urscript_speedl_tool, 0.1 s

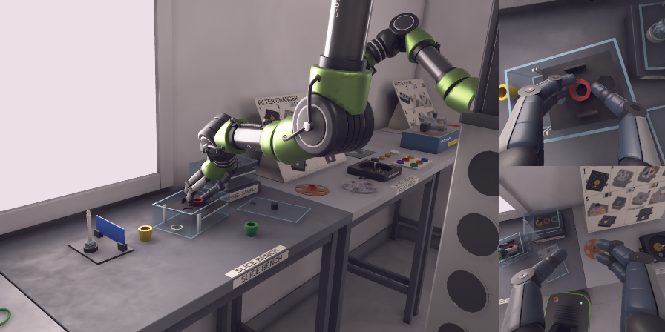R 245 147 1265, -46 74 50, 74 0 68, 43, tips 0 -31 146, 12 29 147, -12 29 147. L -117 416 1101, -49 82 30, 71 17 68, 26, tips 0 22 145, 12 -17 144, -12 -26 147. Camera 478, 1 28 96, 100 -4 0

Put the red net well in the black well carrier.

speedl(in_tool([0.000, 0.000, 0.000, 0.00, 0.00, 0.00]), a=5) # right
rq_move(168) # right
set_thumb([0.000, 0.000, 0.000]) # right
set_index([0.000, 0.000, 0.000]) # right
set_middle([0.000, 0.000, 0.000]) # right
speedl(in_tool([0.036, -0.008, -0.054, 0.00, 0.00, 0.00]), a=5) # left
rq_move(189) # left
set_thumb([0.000, 0.000, 0.000]) # left
set_index([0.000, 0.000, 0.000]) # left
set_middle([0.000, 0.000, 0.000]) # left
